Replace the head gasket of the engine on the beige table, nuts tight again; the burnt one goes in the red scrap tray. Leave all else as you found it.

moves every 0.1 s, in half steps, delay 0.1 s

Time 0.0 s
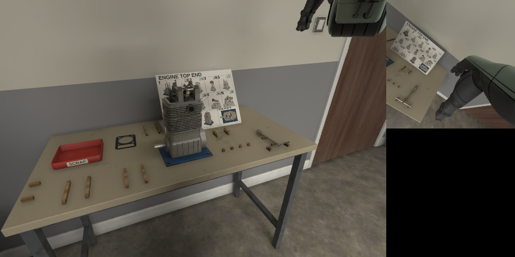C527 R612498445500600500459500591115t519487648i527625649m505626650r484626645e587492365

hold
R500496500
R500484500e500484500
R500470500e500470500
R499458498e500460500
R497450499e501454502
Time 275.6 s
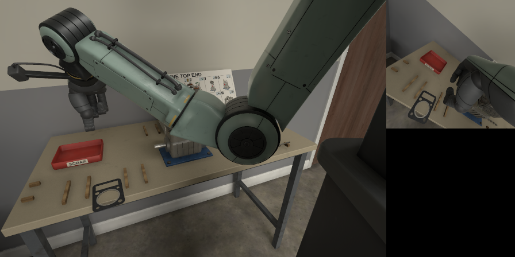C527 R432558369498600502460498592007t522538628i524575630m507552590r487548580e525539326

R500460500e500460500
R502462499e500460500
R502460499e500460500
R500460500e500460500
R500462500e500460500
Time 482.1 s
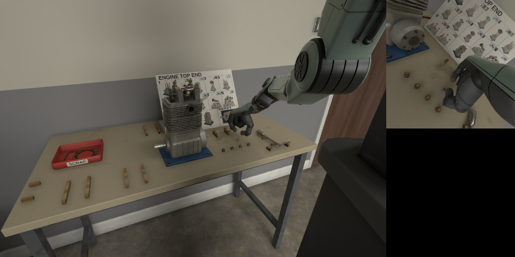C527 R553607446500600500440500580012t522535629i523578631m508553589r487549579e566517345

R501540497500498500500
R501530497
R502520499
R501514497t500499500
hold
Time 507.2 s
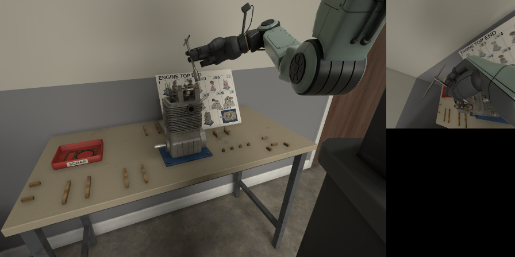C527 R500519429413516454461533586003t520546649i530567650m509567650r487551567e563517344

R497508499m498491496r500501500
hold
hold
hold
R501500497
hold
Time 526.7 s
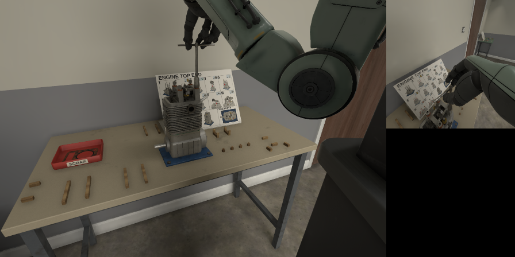C527 R504509420472582550579489560031t517529650i531577650m508580651r487548579e551520327

R500500500500500500500t504524493i498489496m499488495r500500497
Rt505524493i498489497m499487495r500500496
Rt504515496i499494499m499490497
Rt504509498i500499500m500492497r500500497
Rt504504499i501502501m500495498r500500497
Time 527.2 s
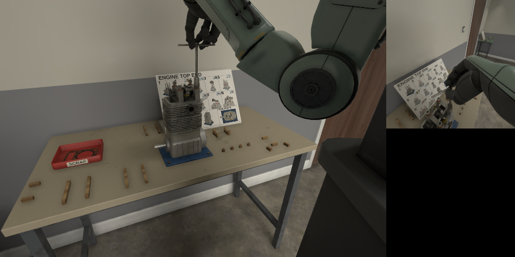C527 R504510420472582550579490561010t516541646i529566648m508576650r487548576e552520327

Rt504501500i501503501m500496498r500500497
Rt503499501i501504502m500498499r500501497
Rt503498501i501504501r500501497
Rt503498501m500499500r500501498
Rt503498500i500502500r500501501
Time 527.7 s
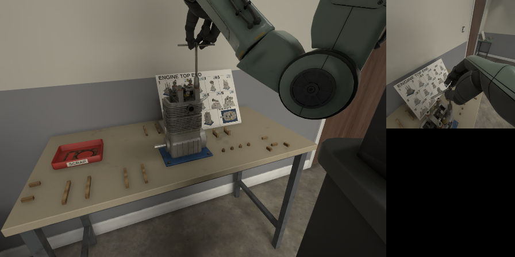C527 R504510420472582550579490560016t517538648i530571649m509576650r487549571e552520327

Rt503498500m500499499r500500503
Rm500500499r500500504
Rt501499500r500499503
R500492500497496497500t501500500r500500499
R500480500493488494500t500501500m500499500
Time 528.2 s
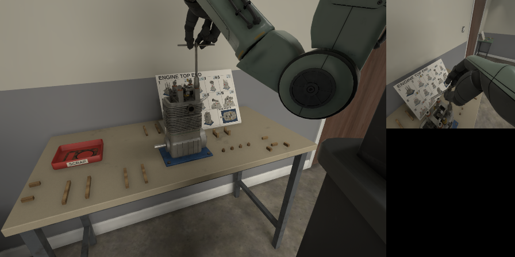C527 R504509420472582550579490561021t518535648i530572649m509577650r487549574e551520327

R499470503489478490500t500501500i500501500m500500501
R500466504484468483500t500499500i500503500m500502500r500500501
R499474507481458476500t500494501i500508501m500506500r500499504
R494488507479448468500t501491501i500511501m500508500r500499505
R493496505480444463500t501489501i500513501m500510500r500499505
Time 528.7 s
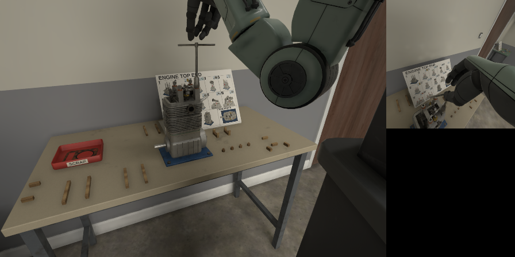C527 R504503421474591533560489580025t518534648i530576650m509579650r487549574e546518334

R493500503483442462500t501488500i500512500m499511500
R492500501489438459500t501488500i500511500m499511500r500500502
R495500498493436464500t500488500i500511500m500511500
R498500496498436481500t500491500i500509500m500508500
R503500497500434496500t500496500
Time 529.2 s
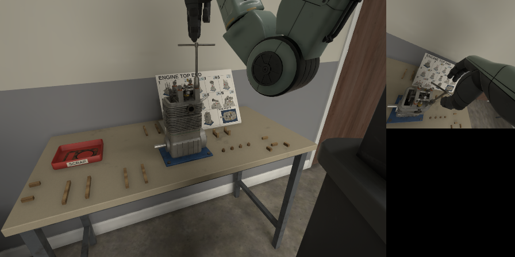C527 R503503420499599510495490599064t519514649i530597650m508597650r487548579e542516342

R505500496500434500500
R505500496501434502500
R504500498499434503500
R502500499499434503500
R502500499499434503500
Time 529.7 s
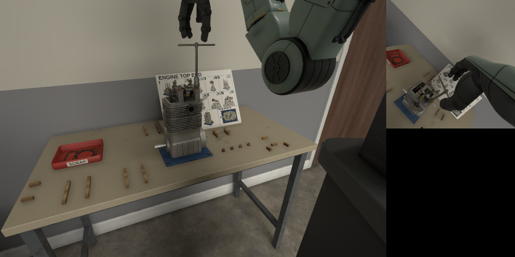C527 R503503419494600508436490576069t519512649i530600650m508600650r487548579e550516345

R503500497507434497500
R504502494524434490500
R502504490535434485500
R504506489541436489500
R507506490543438494500
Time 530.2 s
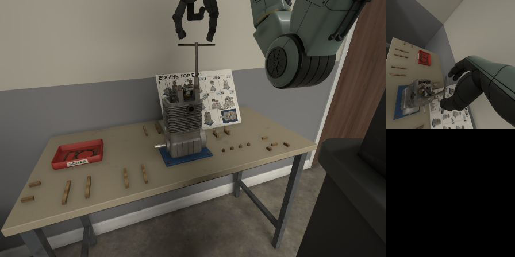C527 R504503418494597525402489519069t519512649i530600650m508600650r487548579e553515350

R510506493544438500500
R511506495542440506500
R512508497540442511500
R509512500530452509500
R505516502516468506500
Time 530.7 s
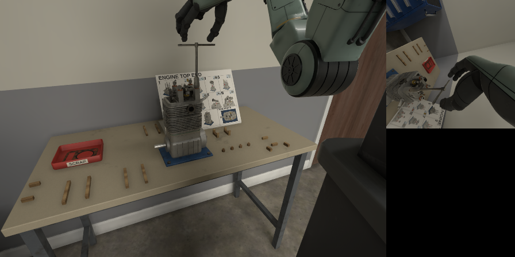C527 R505504418470581550408489463069t519512649i530600650m508600650r487548579e559518343

R501524502506484504500
R501528502
R500524500
R499518498499500498500
R499510498
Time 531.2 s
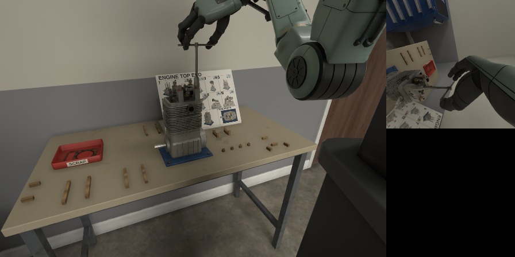C527 R505510418460576551415489449069t519512649i530600650m508600650r487548579e560518340

R500504500
hold
hold
R496496500484526494500
R491494500470554487500
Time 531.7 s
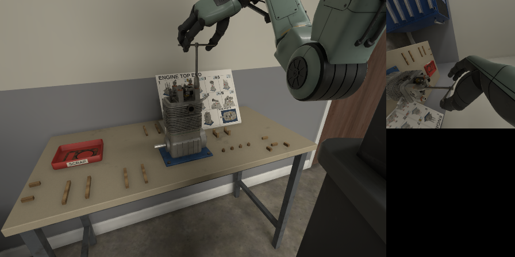C527 R505511418462578551413490451069t519512649i530600650m508600650r487548579e560518340

R487492501462562488500
R488492503460560493500
R492494506458560499500t502500500
R495494509458562503500
R498494510460560509500
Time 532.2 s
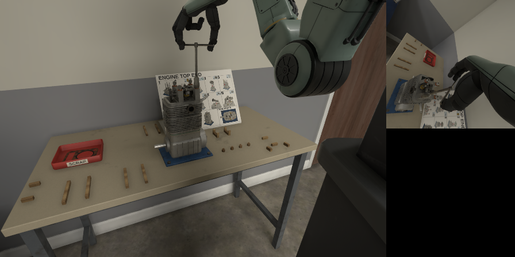C527 R504511418493596529401489511070t518511649i530600650m508601650r487548579e556517343

R497496508462558512500
R498498505471558513500t503501500m500500499
R497498503486558508500
R497498503495556504500
R498498501500554500500
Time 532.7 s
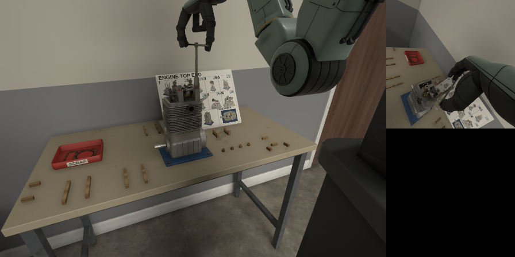C527 R503510419492599507423490563072t517510649i530600650m510601649r487548579e554517344

R498500501501554497500t503506500i500498499m498498500r500500499
R496500502500552500500t503510500i500496500m498496500r500500497
R496500502500548500500t504512500i500495500m498494500r500500496
R499500503499546498500t505510500i500498500m498495500
R499500503499544498500t506506500i500501500m498496500r500500497
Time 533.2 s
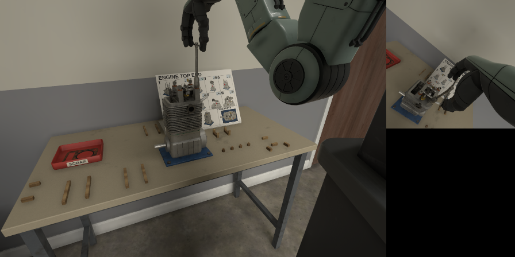C527 R503510419495599510460489591067t514513648i530596650m510601649r487548576e552518337

R499500503499542498500t506503500m498497500r500500497
R499500503500540500500t506502500i500502500r500501497
R499500503500538500500t507502501i500502500m498498500
R501500502499528498500t507502501r500501501
R501500502499516498500t508502501r500500502
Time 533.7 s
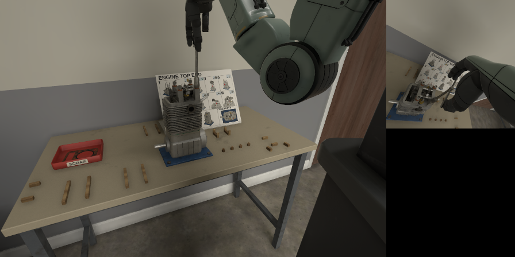C527 R502510420499599511493489599069t511512648i530599650m511602650r487549572e547518337

Rt508502501i500501500r500500503
Rr500499503
Rt508502501
hold
R503500501499508503500t508503501
R504500500500522511500t508504501i500499500r500500499
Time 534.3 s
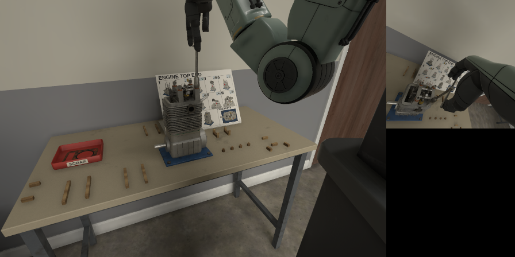C527 R503510420500599511496489599070t511511648i530600650m511602650r487549576e546518338

R505500502501536517500m497497500
R505500502499528513500t509506501i500498500m497496500r500501497
hold
R503502501498508501500r500501497
Rt509505500r500501498
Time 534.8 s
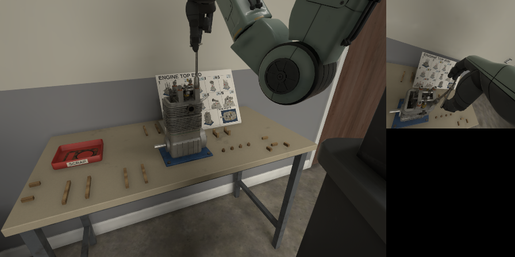C527 R503510420492599512512489599069t510512648i530598650m511602650r487549574e547518337

R503500501499502498500t509508500i500497500m497494500r500500499
R500502500498480490500t510520499i500491500m497488499
R499498498496462482500t510533495i499485498m497482497
R500482500497472488500t508539491i499482497m498478495r500501498
R503466501498492501500t507533491i499483497m498478495r500501497
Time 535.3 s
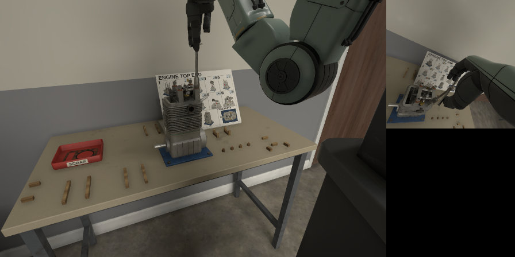C527 R503510420498599511495489599047t515526648i530589650m509595649r487550572e547518337

R517472504497500519500t507525492i499487497m498481495r500501497
R535484504496500535500t505516495i499489498m499485497r500501497
R545494504492500543500t502508498i499490498m500490499
R545498502492498543500t498477510i502508504m501509506r500497511
R527502501497498528500t498477509i502506503m501508505r500497512
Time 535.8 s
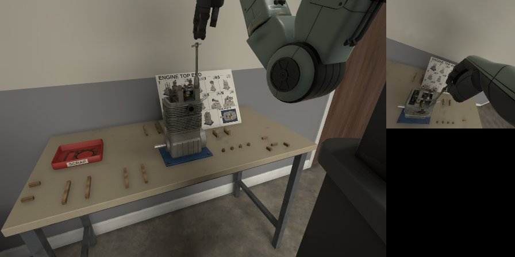C527 R508504421477597506492491599000t521559639i529570647m508568644r487551568e553518338

Rm500506504r500499507
Rm500500501r500500503
hold
hold
hold
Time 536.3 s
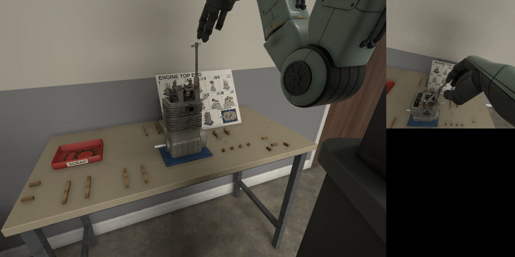C527 R511504421465594505492492599020t519536648i531576650m508576650r487548579e557519335

R495496498501502493500
R488496499503502488500
R504500500500500504500
R528504503495498528500
R544506505493498540500
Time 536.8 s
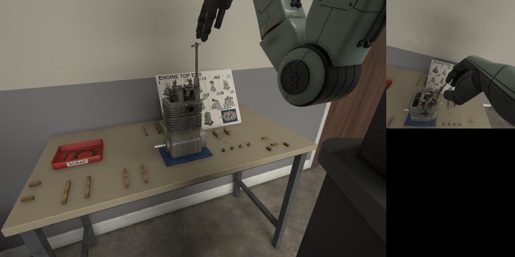C527 R510504421467594506492492599021t520536648i531576650m508576650r487548580e556519335

R545508504493498544500
R537518504493498549500
R525528502494498551500
R518534501493498553500
R513542501492498556500
